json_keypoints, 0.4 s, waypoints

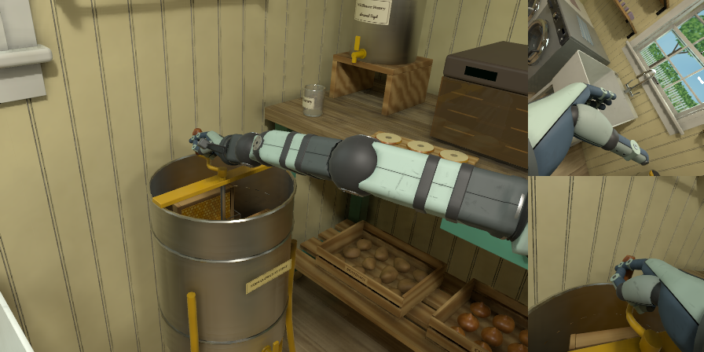R 661 -676 913, 69 -18 -70, 12 -93 35, 0, tips 27 66 79, 24 92 102, 5 34 53, -8 31 50. L 515 108 1116, 38 -91 15, -90 -33 28, 81, tips 13 10 103, 18 -89 104, 3 -89 105, -11 -90 102. Camera 458 288 1377, 4 -89 -46, -100 -6 3
{"right": {"points": [577.6, -655.5, 996.8, 659.5, -667.2, 909.3, 661.9, -685.8, 916.2], "thumb": [27.4, 65.8, 79.1], "index": [24.1, 92.2, 102.3], "middle": [4.6, 33.5, 53.4], "ring": [-8.4, 31.3, 49.5]}, "left": {"points": [470.0, 217.6, 1097.5, 470.1, 91.6, 1129.8, 560.9, 124.6, 1101.7], "thumb": [12.6, 10.3, 103.3], "index": [17.8, -89.0, 104.3], "middle": [3.3, -89.5, 105.3], "ring": [-10.6, -90.1, 102.1]}}

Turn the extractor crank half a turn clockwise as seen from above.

{"right": {"points": [576.8, -657.1, 997.4, 658.7, -668.9, 909.9, 661.0, -687.5, 916.9], "thumb": [27.5, 65.7, 79.6], "index": [24.0, 92.7, 101.8], "middle": [4.6, 33.6, 53.9], "ring": [-8.3, 31.4, 50.0]}, "left": {"points": [470.0, 217.6, 1097.4, 470.1, 91.6, 1129.7, 560.9, 124.6, 1101.8]}}
